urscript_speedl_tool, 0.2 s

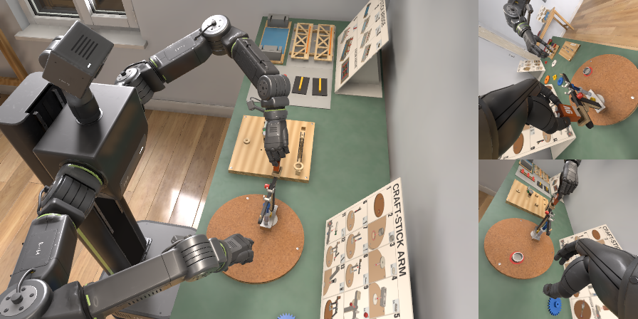R -52 817 375, 0 100 0, 71 0 70, 47, tips 13 10 104, 20 69 106, 5 69 105, -9 34 55, -18 33 50. L 68 809 669, 24 96 -11, 24 5 97, 12, tips 14 -22 104, 14 -55 105, 5 -38 52, -8 -36 47, -18 -35 43. Base. Camera 1014, -4 77 64, 100 5 0

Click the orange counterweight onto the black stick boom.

speedl(in_tool([0.000, 0.000, 0.000, 0.00, 0.00, 0.00]), a=5) # right
rq_move(107) # right
set_thumb([0.000, 0.000, 0.000]) # right
set_index([0.000, 0.000, 0.000]) # right
set_middle([0.000, 0.000, 0.000]) # right
set_ring([0.000, 0.000, 0.000]) # right
set_little([0.000, 0.000, 0.000]) # right
speedl(in_tool([0.001, -0.002, -0.003, 0.00, 0.00, 0.00]), a=5) # left
rq_move(255) # left
set_thumb([0.000, 0.000, 0.000]) # left
set_index([0.000, 0.000, 0.000]) # left
set_middle([0.000, 0.000, 0.000]) # left
set_ring([0.000, 0.000, 0.000]) # left
set_little([0.000, 0.000, 0.000]) # left
set_base([0.000, 0.000, 0.00])
